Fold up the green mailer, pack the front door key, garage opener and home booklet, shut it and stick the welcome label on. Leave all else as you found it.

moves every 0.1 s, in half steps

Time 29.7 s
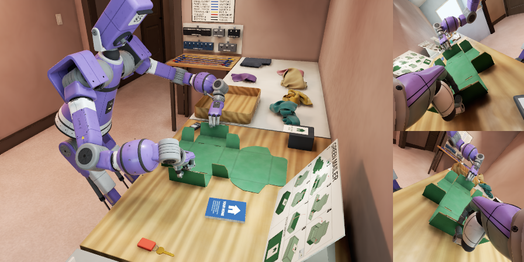C528 R488660470506599512540486591000t518537606i519551606m506544573r490540565e410632456 L521661568496599487523514596000t518464605i519449606m506456573r490460565e476614643

R504486505507500497500t502516491i503488492m500500497 L498488490492500502500t500497499i500503499m500499500
R510474511511500495500m500500497r500500497 L496474482487498501500t500492496i501507496m500500498r500500498
R513464523504500498500t502515491i503487492m500500497r500500497 L492464473496498500500t502486492i503512491
R513460532491500504500i503487491m500500497 L490460465510500498500m500500497r500500497
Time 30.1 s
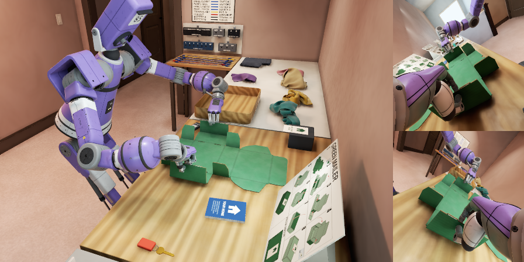C528 R490655474507599515539483590000t517538606i519552608m506544569r490540561e411632456 L520655564496599483523517596000t518464605i519449607m506456571r490459564e476614643

R513460542478500510500m500500497r500500497e535488508 L486460456522500496500t502485492i503514491m500500497r500500497
R518462551471500514500 L482462449532500494500m500500497
R522468560467500514500m500500497r500501497 L479468441536500492500m500500497r500500497
R521474563465500514500 L479474437538500491500i504515488m500500497r500499497
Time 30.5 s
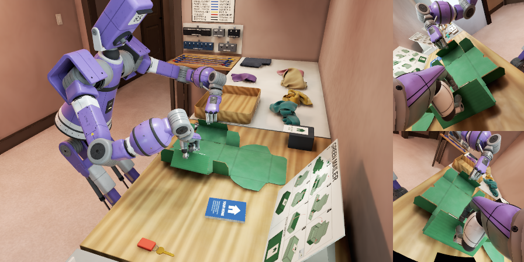C528 R493648483498600494540507591000t517537606i519552609m507544566r490541558e420628458 L517648555501600506523493597000t517464605i519448609m507456568r490459560e483610636

R521482563467500515500i504485488m500500497r500501498e563472517 L479482437536502492500
R519488559471500514500t502512493i503488491e560466514 L481488441532502492500t502488494i503513490m500500498r500500498
R514494540482500509500t501505498i501495497m500501500r500500501e538472506 L486496460520500495500t501495498i501505497m500500501r500501500
Rt500499500i500500501m500500502e514482496 L494498483t500501500i500500501r500501502
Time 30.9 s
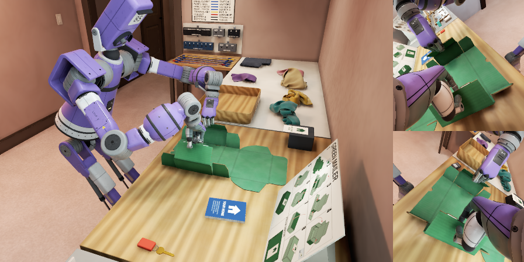C528 R496646492489596476539526588000t517536606i519553609m507544565r490541558e432622460 L514646546506597525522474594000t517464606i519448609m507456567r490459559e490607621

R496504486509498496500t500499500i500501500e480492476 L504504514492500502500t500501500i500499501
R487506464520498491500t500498500i500502500e455502466 L512506534478502506500t500502500i500498500
R481512451528500489500t500498500i499503499e440512466 L517510550470500507500t500502499i500497499
R481514451530500488500t500495500i499506499m500500501 L517514550468500508500t500505500i499494499m500500501
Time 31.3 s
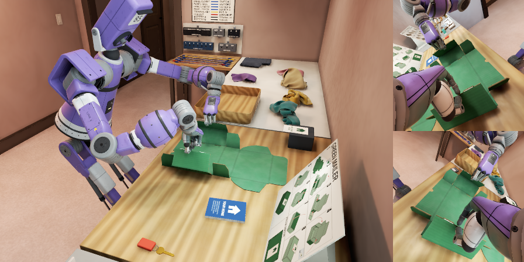C528 R494647486496599490540511591000t516534606i519555609m507544566r490541558e424622455 L516647552502599510523490597001t517467605i519445609m507456568r490460560e487609629

R485516454524500489500t500491500i498512499m500499503r500499504 L515518546477500507500t500512500i499487499m500501503r500500503
R488510466514500493500i499504500m500498504r500499505 L511512532486500502500t499518501i498483499m500500505r500500504
R491478491507502497500i499506500m500500506r500499506 L505476502492498502500t499518504i498482499m500500505r500500504
R486442518504502498500t501497500i500504500m500501505r500500504 L499438465t498511504i498487499r500500503e520478482
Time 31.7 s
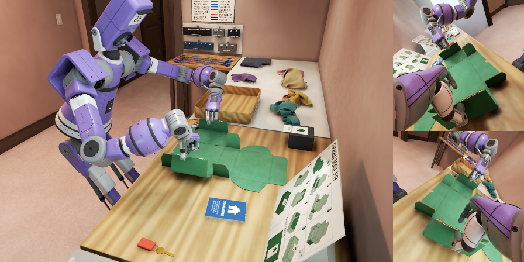C528 R492645481501600500540500591013t516526606i518563608m507543571r490540564e417624452 L518645555500600499522501597029t516485608i517426608m507456573r490460564e482610637

R459450539504504498500t501500500 L497444424500494500500t499503501
R425484551508508498500m500500502 L501476394503488501500t500498498m500500501
R403508557510510498500r500500501 L502496373501484502500
R403516557509510496500t500501500 L503500370500484500500
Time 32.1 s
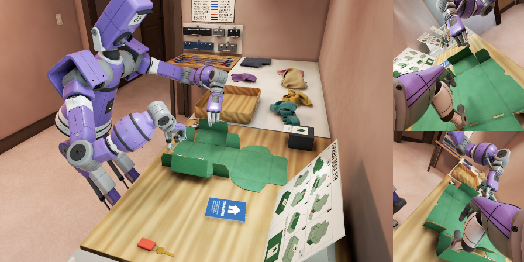C528 R476642492503600505545494589015t517526606i518567608m507543574r490540566e406626449 L518640533499600500514500599031t516485607i516422608m507456574r490460566e489608622

R425540547507506497500 L504506377499486498500
R457564527506504499500 L504516392499486498500
R481552511 L504550425499490498500
R493524503 L503588459e488530470
